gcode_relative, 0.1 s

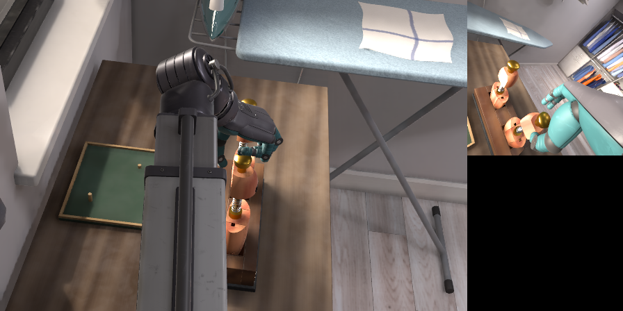R 653 23 271, 0 0 -100, 53 -85 0, 57, tips 16 12 122, 23 84 123, 6 84 123, -8 31 78, -18 32 70. Base. Camera -167 -30 1053, 72 6 -69, 17 -98 9

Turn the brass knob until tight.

G91 G1 X-0.3 Y0.0 Z7.3 A0.0 B0.0 C0.0 S59.6
